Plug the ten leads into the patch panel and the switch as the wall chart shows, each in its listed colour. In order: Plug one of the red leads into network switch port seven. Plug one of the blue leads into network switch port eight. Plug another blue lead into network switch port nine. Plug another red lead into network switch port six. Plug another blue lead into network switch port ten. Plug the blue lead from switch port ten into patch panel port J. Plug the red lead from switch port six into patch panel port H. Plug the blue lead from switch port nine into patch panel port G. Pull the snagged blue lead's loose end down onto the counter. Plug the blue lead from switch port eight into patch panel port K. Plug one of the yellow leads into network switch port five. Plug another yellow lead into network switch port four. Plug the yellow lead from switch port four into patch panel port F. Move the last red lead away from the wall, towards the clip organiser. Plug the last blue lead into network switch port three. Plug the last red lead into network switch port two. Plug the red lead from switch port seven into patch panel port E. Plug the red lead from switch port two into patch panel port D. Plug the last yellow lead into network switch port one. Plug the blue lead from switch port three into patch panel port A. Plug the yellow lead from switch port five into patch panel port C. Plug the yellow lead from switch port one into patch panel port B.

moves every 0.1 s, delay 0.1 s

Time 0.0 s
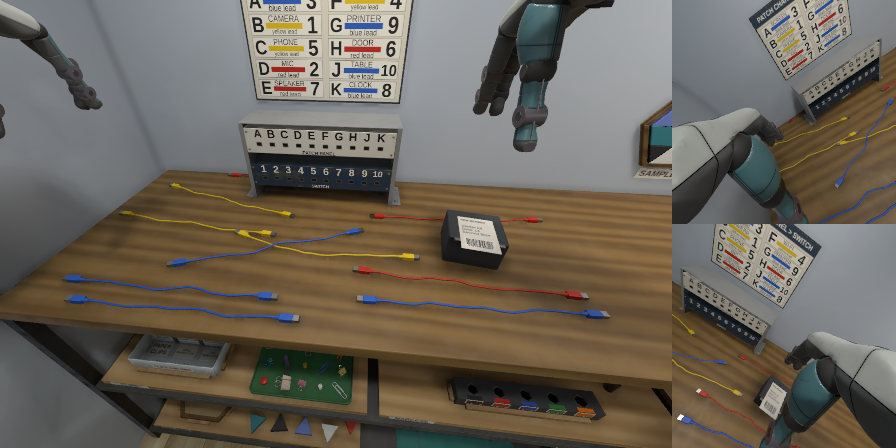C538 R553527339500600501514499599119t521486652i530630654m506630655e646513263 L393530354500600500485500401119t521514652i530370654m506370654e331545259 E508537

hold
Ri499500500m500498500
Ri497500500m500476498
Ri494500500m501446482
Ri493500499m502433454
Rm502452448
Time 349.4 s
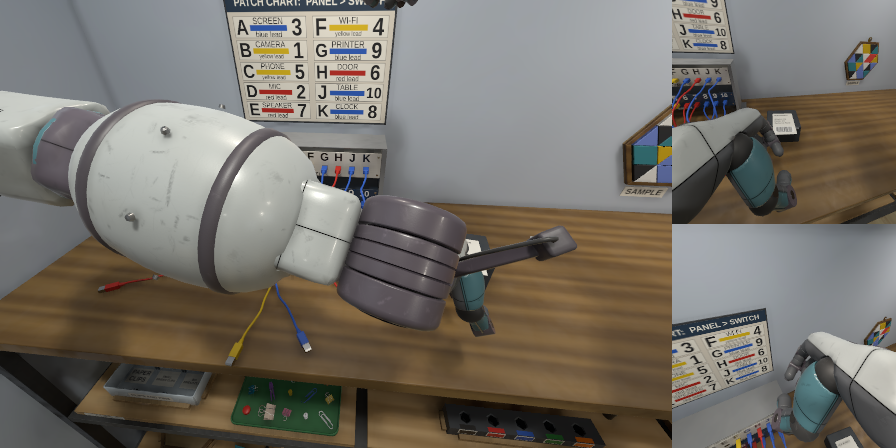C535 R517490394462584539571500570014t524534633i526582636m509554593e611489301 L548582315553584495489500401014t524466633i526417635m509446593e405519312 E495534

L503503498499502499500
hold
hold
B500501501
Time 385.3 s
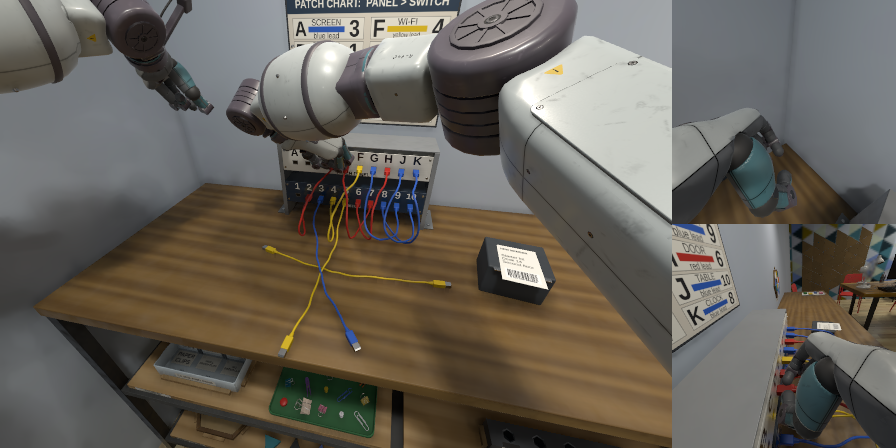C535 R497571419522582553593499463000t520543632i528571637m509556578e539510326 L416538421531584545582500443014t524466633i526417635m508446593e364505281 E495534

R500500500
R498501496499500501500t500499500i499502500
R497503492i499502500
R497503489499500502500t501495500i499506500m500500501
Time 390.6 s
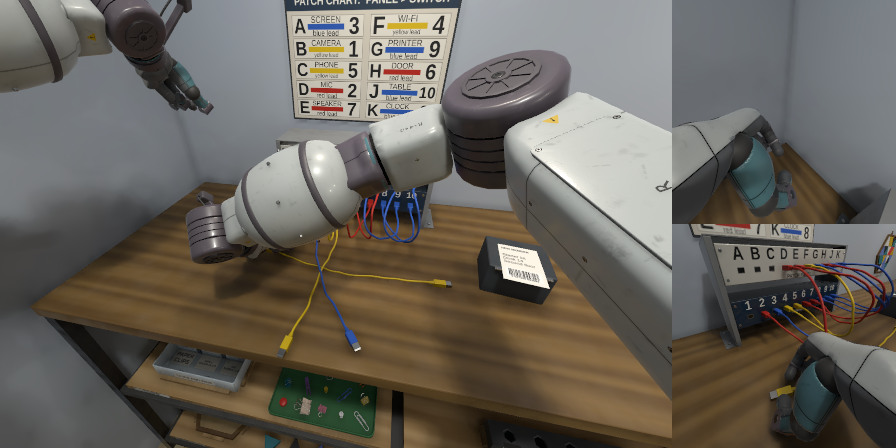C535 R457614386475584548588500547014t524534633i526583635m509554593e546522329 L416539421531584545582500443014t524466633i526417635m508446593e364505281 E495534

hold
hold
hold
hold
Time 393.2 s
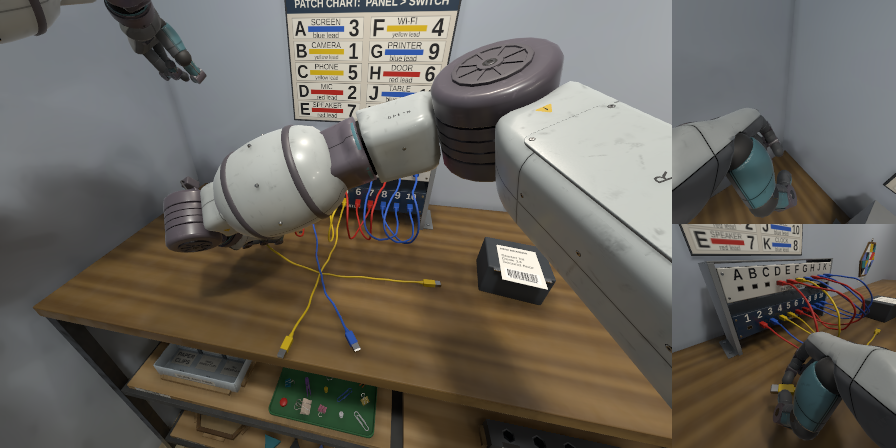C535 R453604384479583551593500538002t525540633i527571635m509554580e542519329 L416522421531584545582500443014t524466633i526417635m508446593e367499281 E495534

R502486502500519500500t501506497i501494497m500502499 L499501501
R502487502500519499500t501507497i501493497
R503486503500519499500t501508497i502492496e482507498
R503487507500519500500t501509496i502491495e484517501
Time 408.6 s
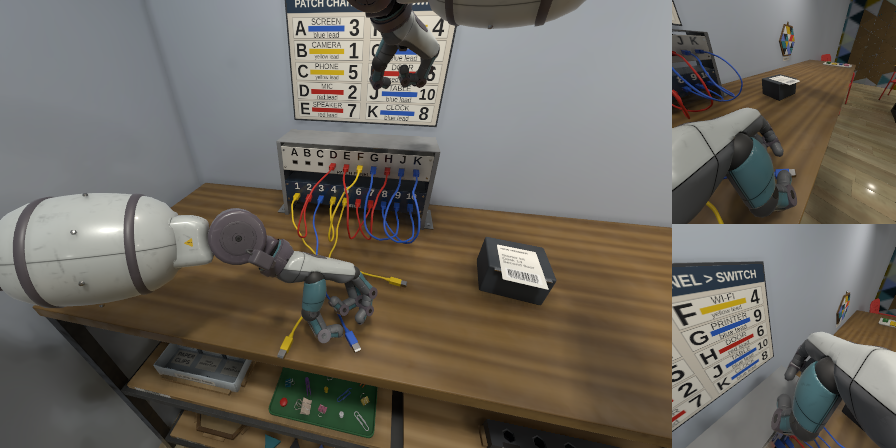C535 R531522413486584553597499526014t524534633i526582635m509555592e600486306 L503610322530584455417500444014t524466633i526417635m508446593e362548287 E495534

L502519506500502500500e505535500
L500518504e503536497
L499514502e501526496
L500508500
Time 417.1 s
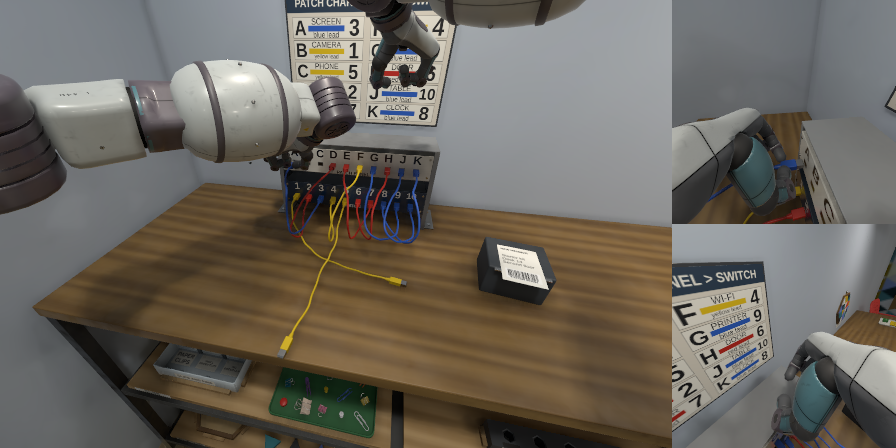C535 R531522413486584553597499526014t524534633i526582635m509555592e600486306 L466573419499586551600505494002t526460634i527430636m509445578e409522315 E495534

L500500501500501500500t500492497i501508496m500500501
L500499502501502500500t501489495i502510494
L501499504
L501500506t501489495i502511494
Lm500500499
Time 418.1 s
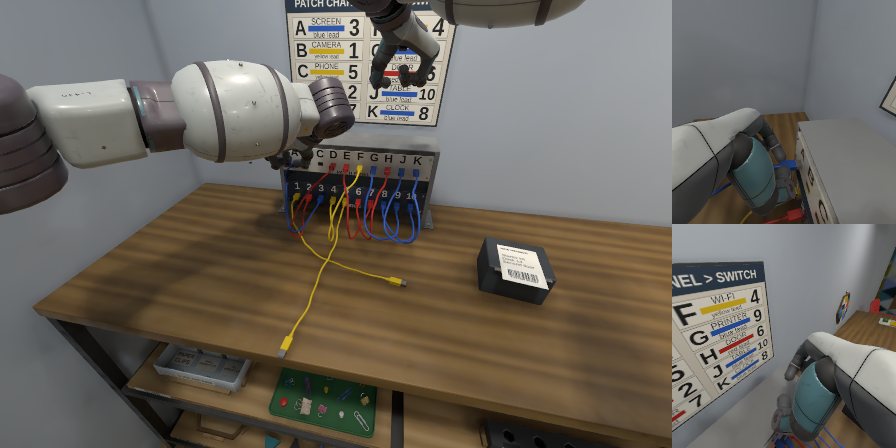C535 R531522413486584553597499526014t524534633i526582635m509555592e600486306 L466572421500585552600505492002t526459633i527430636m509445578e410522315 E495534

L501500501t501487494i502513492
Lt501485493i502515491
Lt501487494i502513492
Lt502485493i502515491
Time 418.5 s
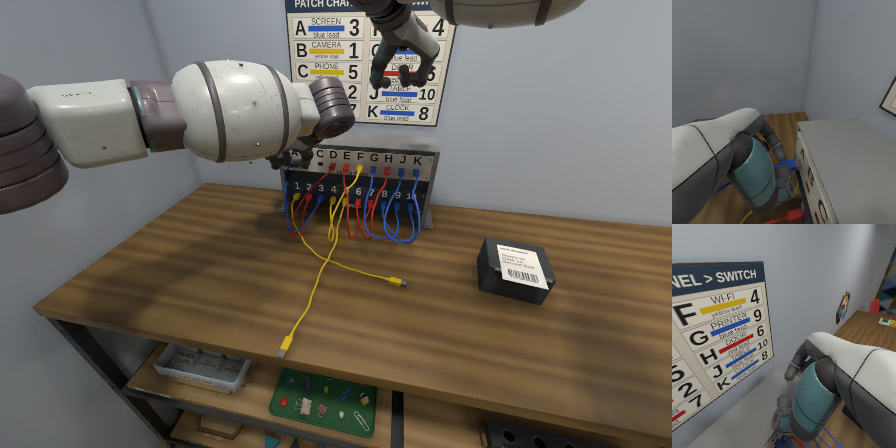C535 R531522413486584553597499526014t524534633i526582635m509555592e600486306 L466572421500585552600505492001t526459633i529430636m509445578e410522315 E495534

Lt502484493i502516491
L500501502t502486494i503514492
L501502505501500500500t502484493i503516491
L502502508t502482491i502519488
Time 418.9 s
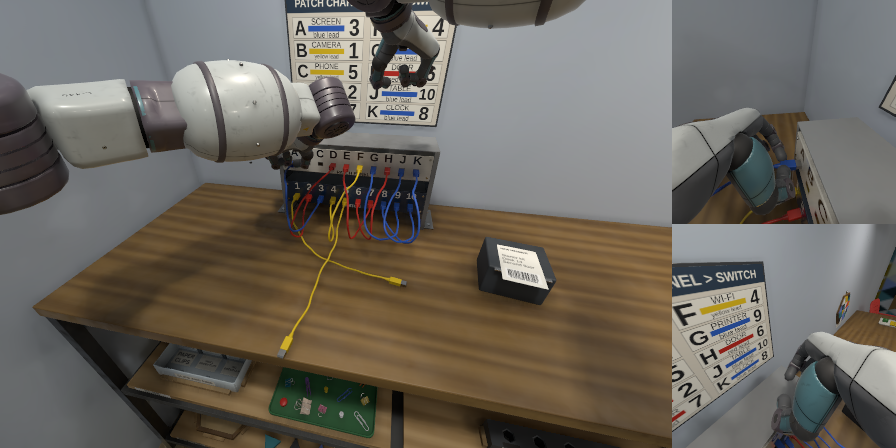C535 R531522413486584553597499526014t524534633i526582635m509555592e600486306 L466572421500585552600505492001t526458633i529430636m509445578e410522315 E495534

L502503509t503480490i503521487
L501503509t504478488i505522485
R500501501 L502503510
L502503509
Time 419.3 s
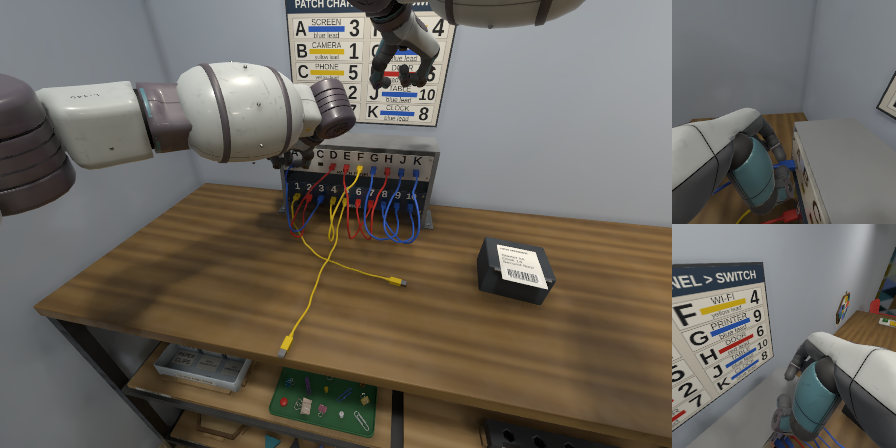C535 R531522413486584553597499526014t524534633i526582635m509555592e600486307 L467573423500585553600505492001t523458633i527430636m509445578e411523316 E495534

Li505522486
hold
hold
L501502505
hold
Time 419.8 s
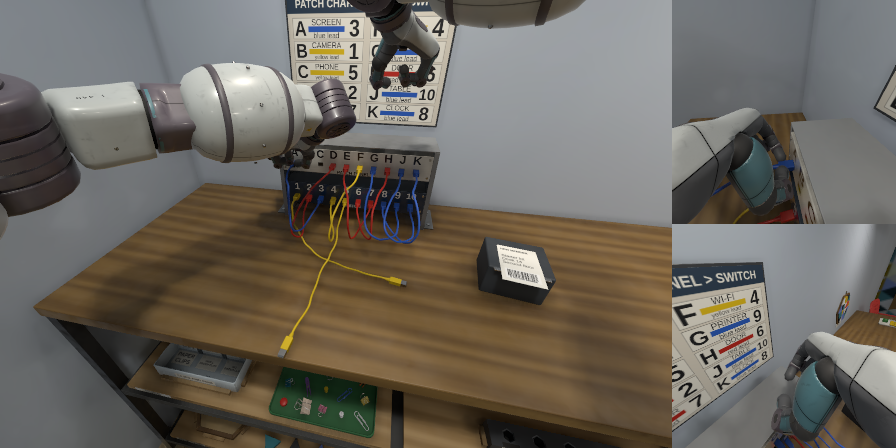C534 R531522413486584553597499526014t524534633i526582635m509555592e600486307 L467573424500585553600505492001t523458633i527429636m509445578e412523316 E495534

hold
L500501503t504484493i503516491
L500500501t501495498i501505498
Lt499501500i499500500
L500500500500499500500i497498500
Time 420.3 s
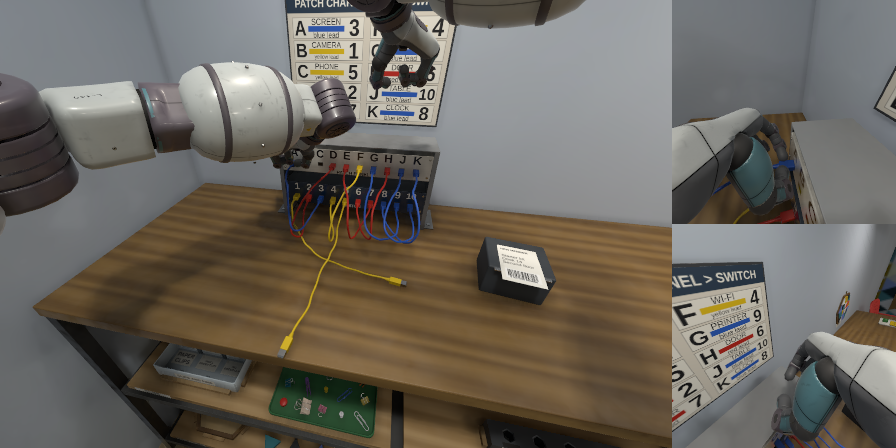C535 R531522413486584553597499526014t524534633i526582635m509555592e600486306 L467573424500585553600505492001t523458633i530430637m509445578e412523316 E495534

L500501495500498500500t500501500
L499501489500497499500t501501500i499499500
L498501485500496498500t501504500i499497500
L498501485501496498500t501505500i498493499m500501505
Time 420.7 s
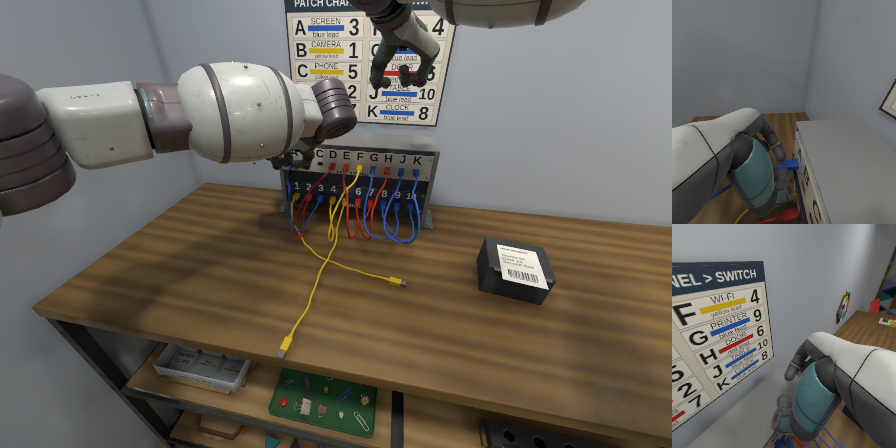C535 R531522413486584553597499526014t524534633i526582635m509555592e600486306 L467573421499584554600504495004t523460633i527428637m509445578e411523315 E495534

L499501491t501503500i499494499m500502509
Lt501500500m500502509
Lt500498500i500500499m500500508
Lt500498500m500499506
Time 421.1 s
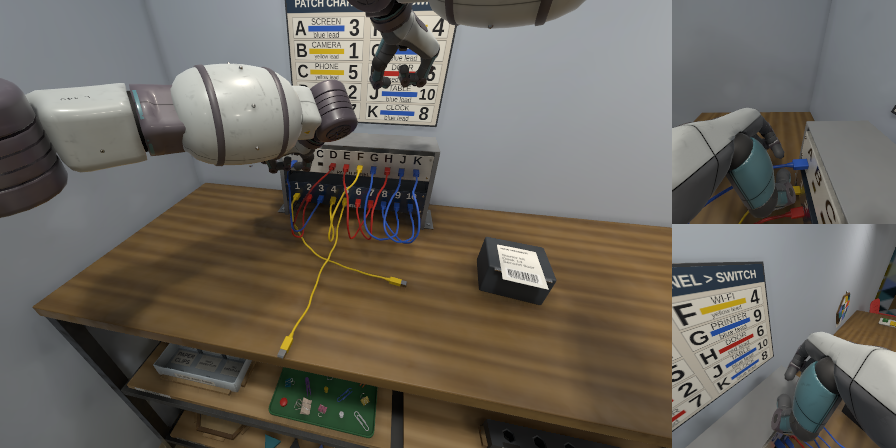C535 R531522413486584553597499526014t524534633i526582635m509555592e600486306 L466573418499584555600502498009t524463633i526421636m509447587e409523315 E495534

Lt500501500i500498500
Lt500504500i499496500
L499500499
Li500498500
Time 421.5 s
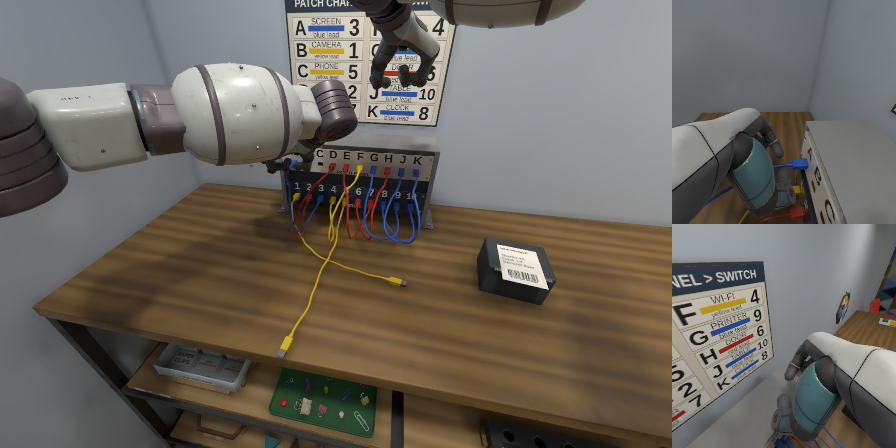C535 R531522413486584553597499526014t524534633i526582635m509555592e600486306 L466573418499584554600502498012t524465633i526419635m509446592e409523315 E495534

L499499498
L499495495
L498490489
L495481482
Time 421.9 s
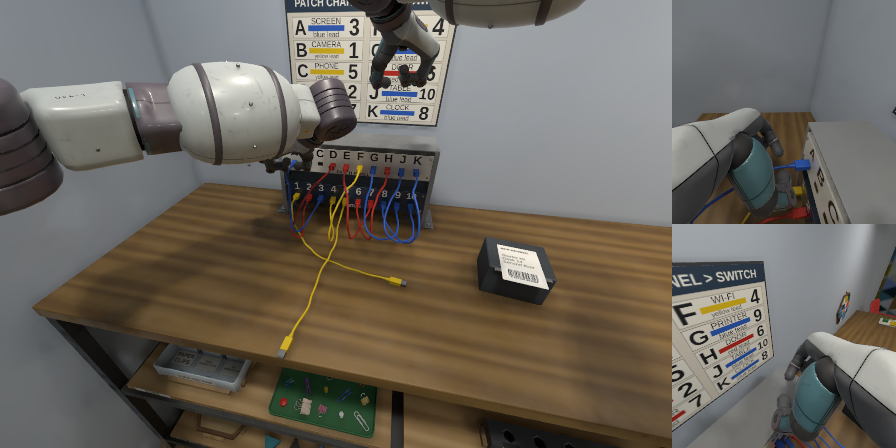C535 R531522413486584553597499526014t524534633i526582635m509555592e600486306 L466572416499584554600502498014t524466633i526418635m509446592e408522314 E495534

L492473479e485476489
L486463484e485463485
R499500499500499500500 L480455493499501500500
R498504495500496500500 L476452502499502499500
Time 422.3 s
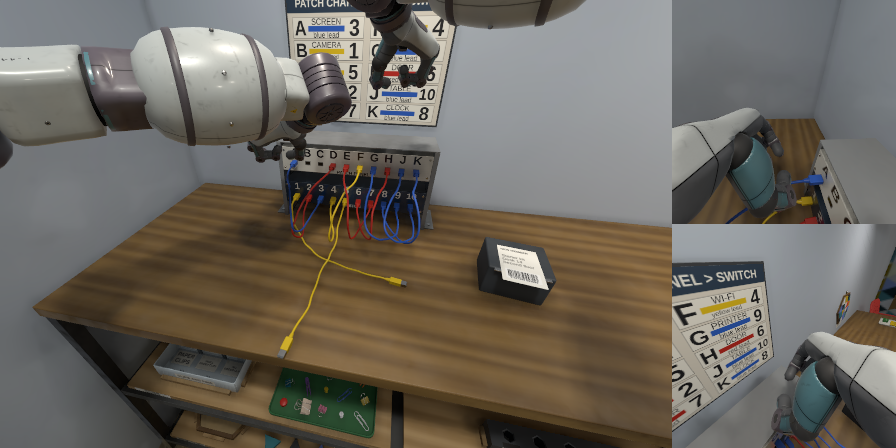C535 R531523413486584553597499526014t524534633i526582635m509555592e600487306 L462560410499584555600502498014t524466633i526418635m509446592e403514310 E495534

R495510489500493500500 L474454508
R492516482500488500500e524519497 L474454512500502500500
R489520476500484501500e531526496 L475453513500502500500
R489524473500481501500e533529495 L474453513
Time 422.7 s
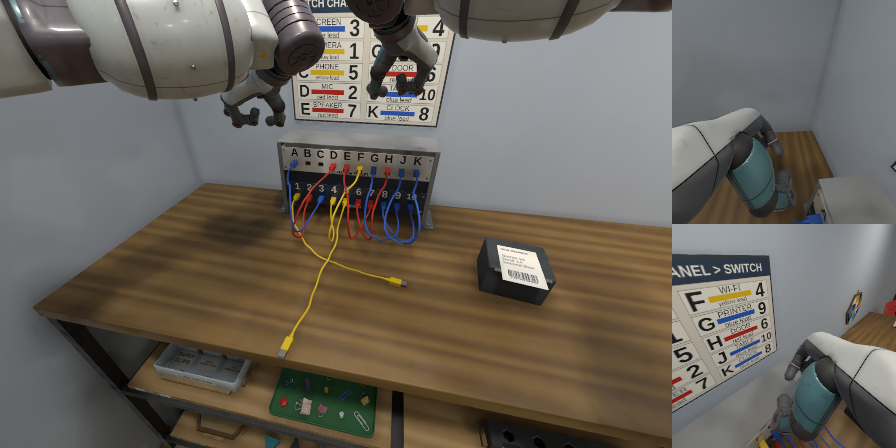C535 R528527408480584551593499538014t524534633i526582635m509555592e606489305 L452541413501584554600502495014t524466633i526418635m509446592e397504305 E495534

R487523471500480501500e533531494 L474453513501501499500
R486524470499479500500e531530493 L474454512501502500500
R485525470499479500500e529524490 L474455513501502500500
R485525471500479501500e526518488 L476457512
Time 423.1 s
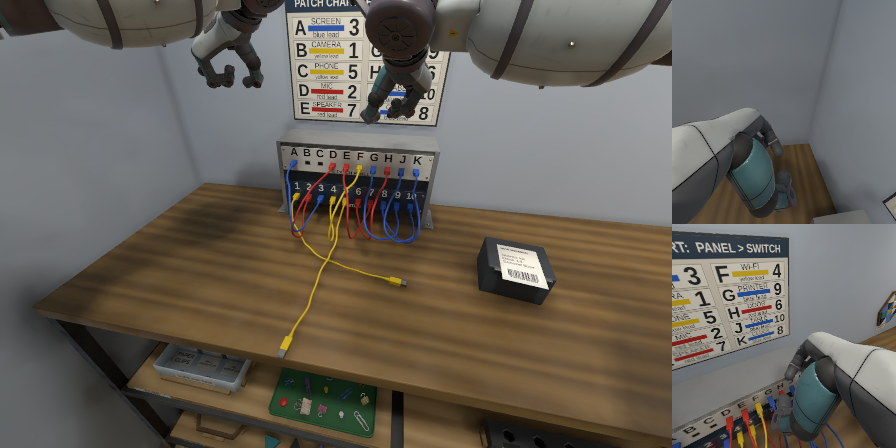C535 R521538394466584542576499565014t524534633i526582635m509555592e621503302 L440520419504584554600500493014t524466633i526418635m509446592e395496300 E495534

R486525470500479501500 L478462511501501500500e500493496
R487525470499479501500 L484470508501501500500e501495498
R486525471499479501500 L488481506501501500500
R485525472499479501500 L494490503
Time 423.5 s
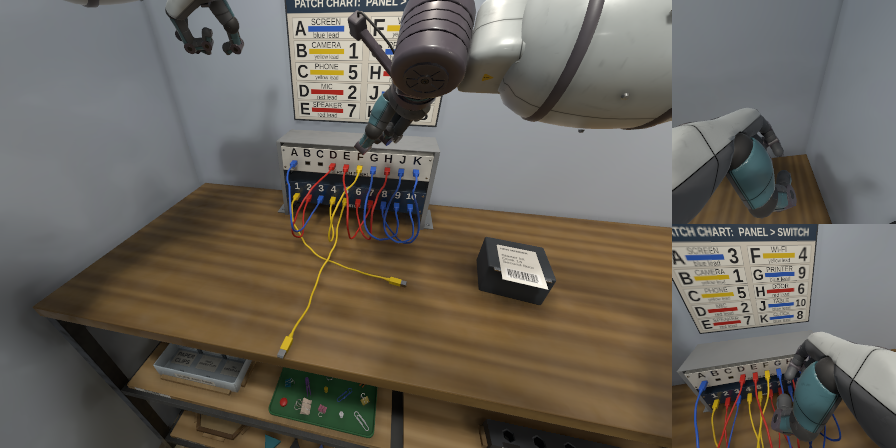C535 R515548382455584531555499583014t524534633i526582635m509555592e630510297 L433507422505584554600500491014t524466633i526418635m509446592e396493299 E495534

R485525471499479501500
R485525471499479501500
R485525471499479501500
R485525471500479501500e513513490
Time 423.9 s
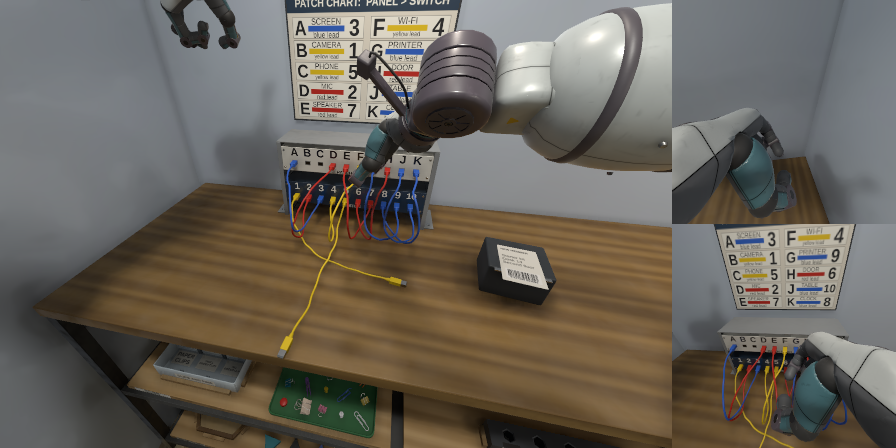C535 R508558369448584516529499596014t524534633i526582635m509555592e637517293 L432506422505584554600500491014t524466633i526418635m509446592e396493299 E495534

R485525471500479501500e512514491 L500500501
R484524471499479501500e511515493
R484525471499479501500e508514495
R484525471499479501500
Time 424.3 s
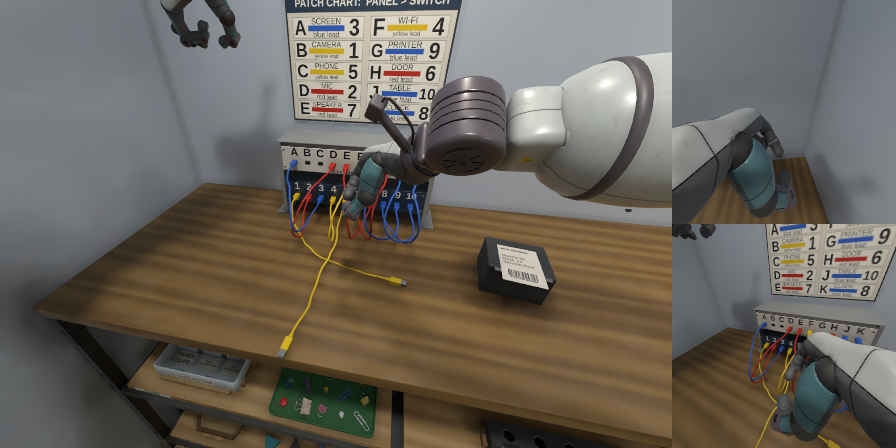C535 R502567358446584503504499600014t524534633i526582635m509555592e640521291 L432506423505584554600500491014t524466633i526418635m509446592e396493299 E495534

R484525471499479501500
R484525472500479501500
R484525472500479501500
R484525472499479500500e498507505
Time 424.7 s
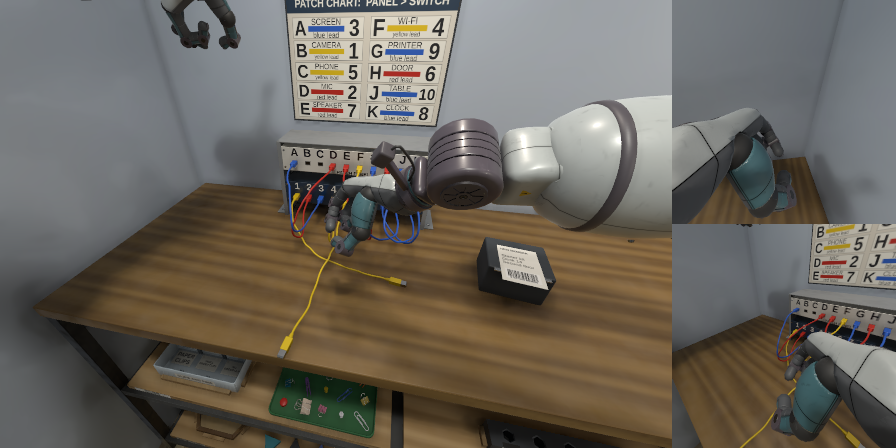C535 R496577346447584487475499597014t524534633i526582635m509555592e641526291 L432506423505584554600500491014t524466633i526418635m509446592e396493299 E495534

R484525472499479500500e494504507
R483525472499479501500
R483525471499479501500
R483526471499480500500
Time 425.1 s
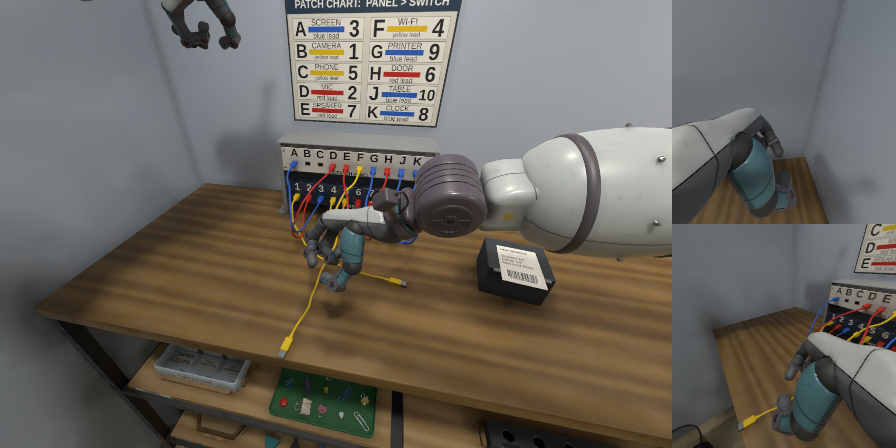C535 R490587334453584472448499586014t524534633i526582635m509555592e640529293 L432506423505584554600500491014t524466633i526418635m509446592e396493299 E495534

R483525472500480500500
R483527473500480500500 L500500500
R485528476499483501500e485515515
R490528484499489501500e490512511
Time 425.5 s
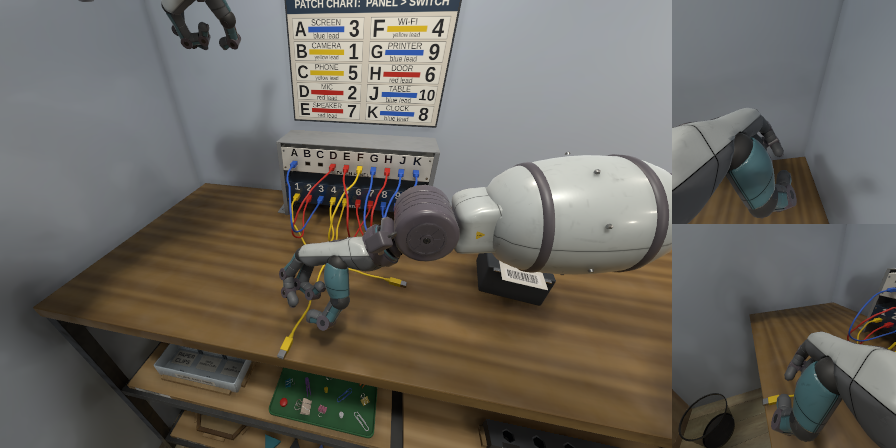C535 R483598322463584461427499568014t524534633i526582635m509555592e634534299 L432507423505584554600500491014t524466633i526418635m509446592e396493299 E495534

R496524493
R499514498500498500500
hold
R500500500500500500500
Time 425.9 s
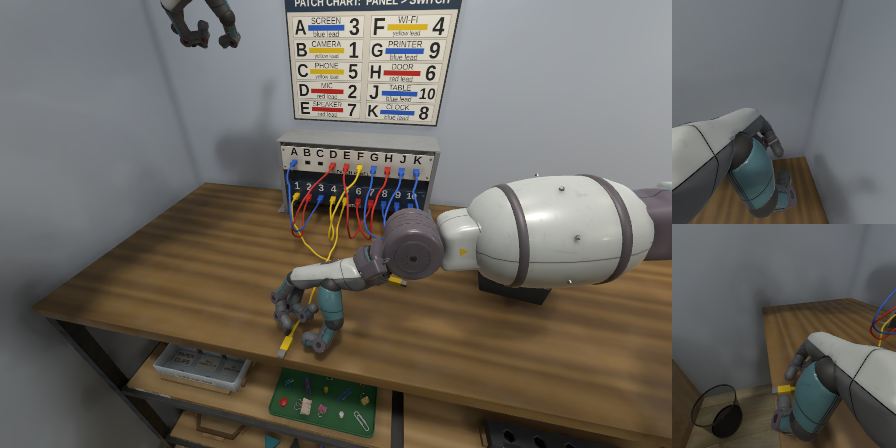C535 R481605318466584458422499562014t524534633i526582635m509555592e631538302 L432506422505584554600500491014t524466633i526418635m509446592e396493299 E495534

hold
hold
hold
R495506503
R489512505
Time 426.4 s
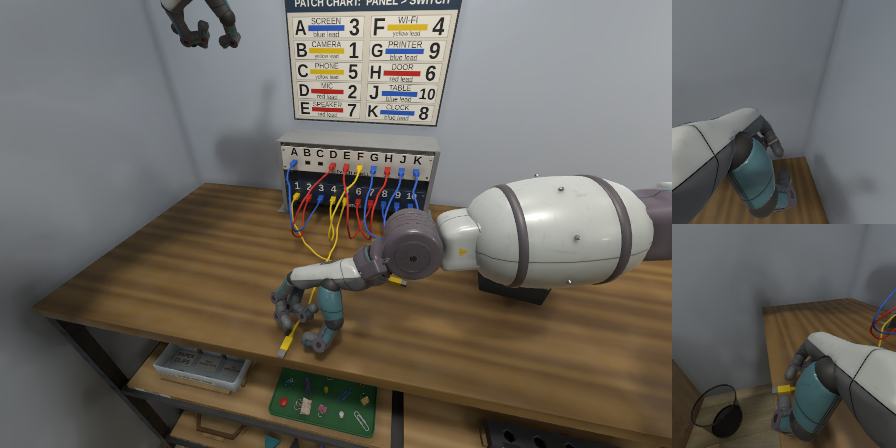C535 R481605318465584458422499563014t524534633i526582635m509555592e631538302 L432506422505584554600500491014t524466633i526418635m509446592e396493299 E495534

R486517506
R487518506
R492518504
R496517501
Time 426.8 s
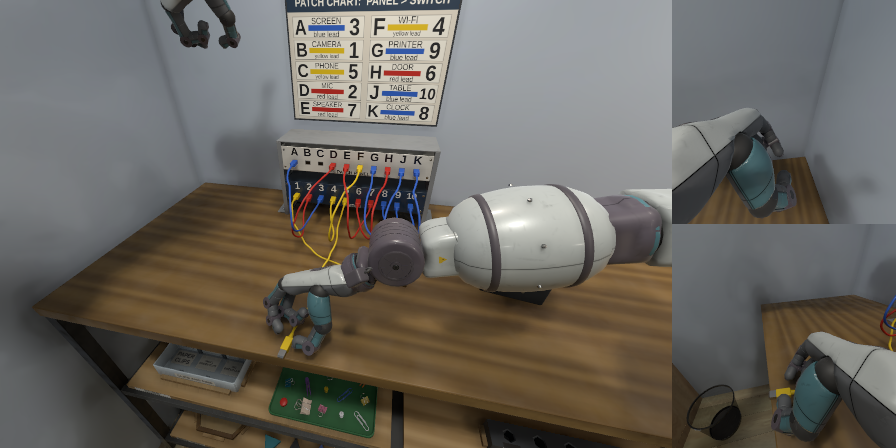C535 R476612321466584457422500563014t524534633i526582635m509555592e626541306 L432506422505584554600500491014t524466633i526418635m509446592e396493299 E495534

R500511500
hold
hold
R500503500
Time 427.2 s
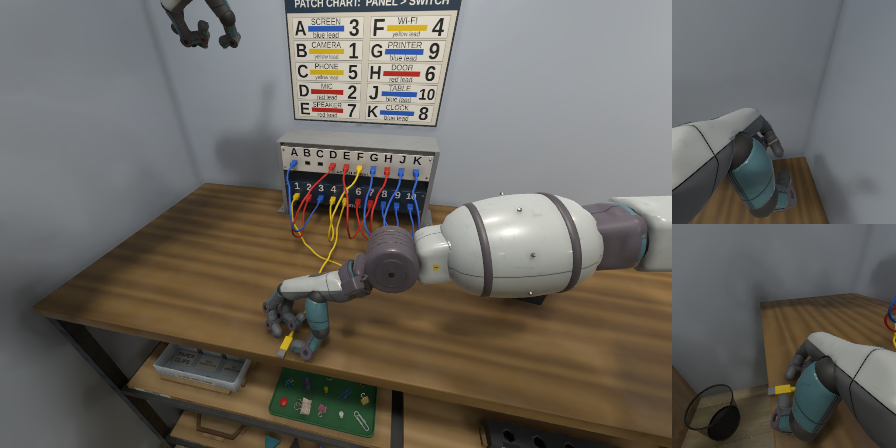C535 R476615321465584458422499563014t525534632i526582635m509555592e625544307 L432506422505584554600500491014t524466633i526418635m509446592e396493299 E495534

Rt498499501
hold
Ri500501501
hold
Rt498501501i500499501
Rt499504501i500496501
Ri500495500
Rt499504500i501495500
Ri501495500
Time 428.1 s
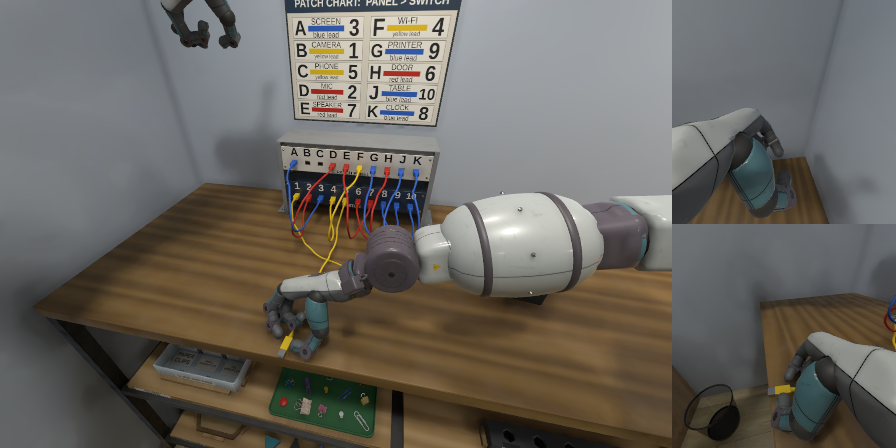C535 R476615321465584458422500563009t526537633i526578635m509555592e625544307 L432506422505584554600500491014t524466633i526418635m509446592e396493299 E495534

Ri501495500
Rt498502500i500495500
Rt498503500i500495500
Rt499499500i499500500
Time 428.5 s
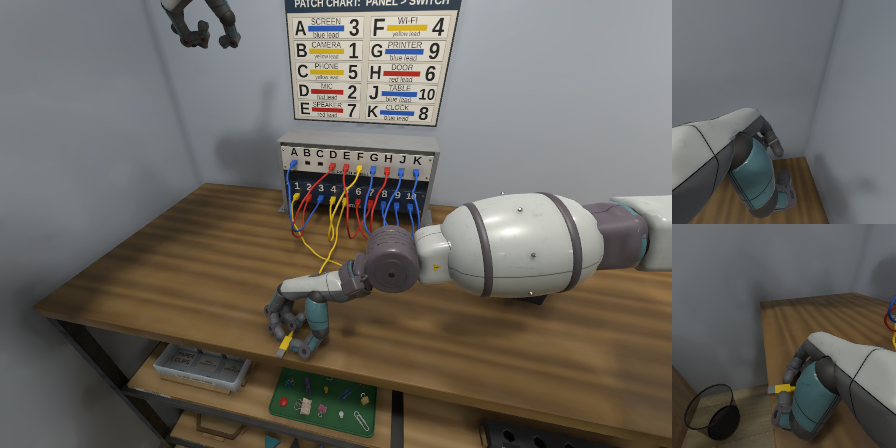C535 R476615321465584458422500563005t526538633i527573635m509555592e625544307 L432506422505584554600500491014t524466633i526418635m509446592e396493299 E495534

Rt499503499i501498498m500500499
Rt499506498i501495497m500499496
Rt500509497i502492496
Ri501493497m500500496
